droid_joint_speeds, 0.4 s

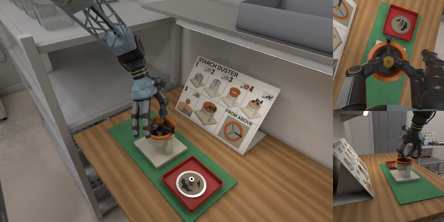R joints 10 33 28 107 128 -59 35, 699 4 163, 8 -46 -88, -97 -24 4, 22, tips 0 -24 175, 30 95 177, 0 21 178, -30 100 175. Torso joints 516. Camera 337 -498 686, 49 62 -61, 78 -62 0

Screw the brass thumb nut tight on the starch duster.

[-0.05, 0.08, -0.05, -0.15, 0.17, -0.19, 0.23, 0.95, 0.000, -0.022, 0.015, 0.000, 0.000, 0.000, 0.000, 0.029, 0.020, 0.000, 0.000, 0.000, 0.000]
